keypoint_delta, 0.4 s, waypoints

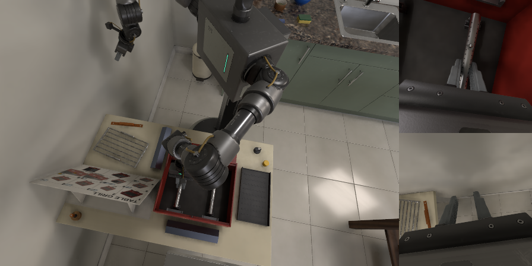R -387 762 809, -54 84 5, 10 0 100, 33. L -45 952 184, -7 88 -46, -98 1 18, 18. Base. Camera 1027, 4 90 44, 100 -5 0

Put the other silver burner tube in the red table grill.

R500500500 L500499500476501504523500496 B500500500
